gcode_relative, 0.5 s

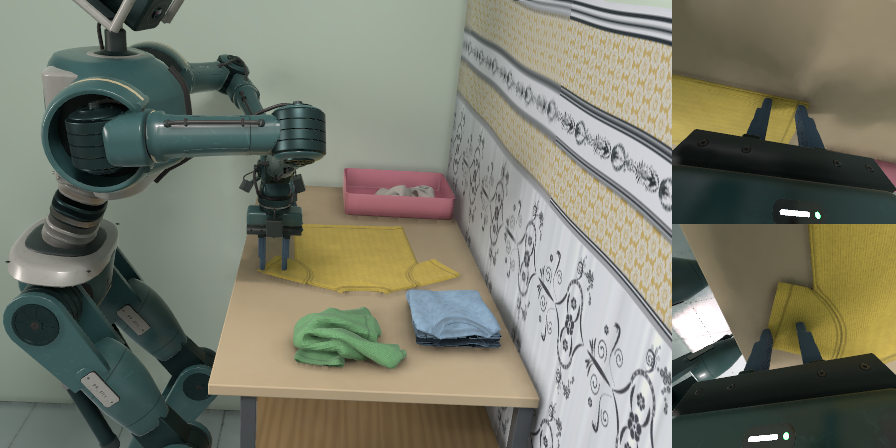R 324 24 15, 1 0 -100, 100 1 1, 34. L 376 242 18, 35 -1 -94, 0 100 -1, 34. Base. Camera 337 -1340 646, 8 93 -37, 100 -6 6

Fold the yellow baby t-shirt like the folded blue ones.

T1 G91 G1 X0.0 Y0.0 Z-0.5 A0.0 B0.0 C0.0 S33.6
T2 G91 G1 X0.3 Y0.3 Z-1.6 A-0.3 B-0.1 C-0.1 S23.8
